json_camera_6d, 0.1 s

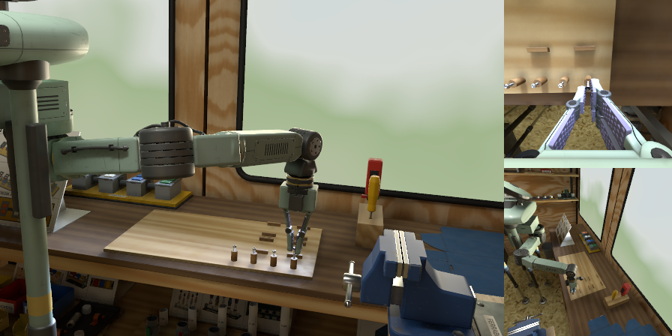R 103 183 1160, -5 97 24, 97 11 -22, 8. Base. Camera 529, 4 -97 -24
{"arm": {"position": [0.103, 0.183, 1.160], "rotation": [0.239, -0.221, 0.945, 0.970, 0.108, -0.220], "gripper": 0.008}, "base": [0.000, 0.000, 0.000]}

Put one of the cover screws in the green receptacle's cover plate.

{"arm": {"position": [0.104, 0.161, 1.154], "rotation": [0.239, -0.220, 0.946, 0.969, 0.108, -0.220], "gripper": 0.000}, "base": [0.000, 0.000, 0.000]}
